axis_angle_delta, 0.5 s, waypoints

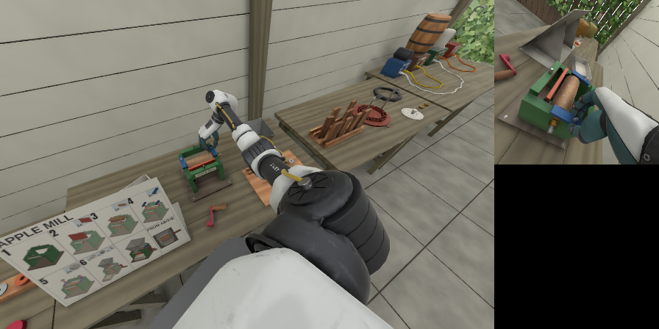R 533 -389 911, -2 4 -100, 40 92 3, 13, tips 15 32 124, 24 60 126, 6 61 125, -10 43 56, -22 42 51. Base. Head -50 51. Camera 46 -63 1495, 39 -48 -79, -77 -64 1

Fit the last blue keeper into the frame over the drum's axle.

position: 0.0 0.0 -0.4; gripper: 0.0; thumb: 0.4 2.3 -0.8; index: -0.2 -1.2 -0.5; middle: 0.0 -1.2 -0.5; ring: 0.0 0.0 0.0; little: 0.0 0.0 0.0
base: 0.0 0.0 0.0
head: 0.1 0.0
